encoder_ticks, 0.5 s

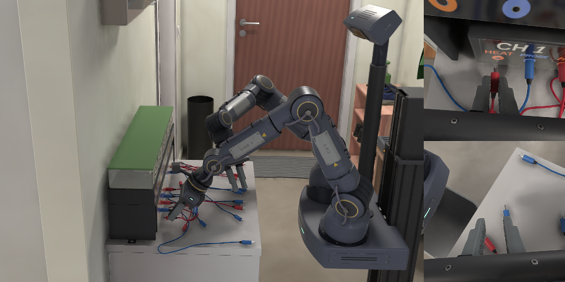R joints -3 52 50 81 -18 69 -71, 403 117 100, -33 47 -82, 83 56 0, 25. L joints -26 33 -31 96 -6 19 2, 612 218 45, 57 0 -82, 0 -100 0, 11. Torso joints 347. Base. Camera 471 1699 858, 1 -93 -36, -100 -2 1
2015,2634,2612,2973,1843,2837,1240,25,1757,2429,1692,3136,1979,2269,2076,11,347,0,0,2048

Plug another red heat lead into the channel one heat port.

2015,2634,2612,2973,1843,2837,1240,25,1762,2443,1698,3112,1983,2279,2077,0,347,0,0,2048
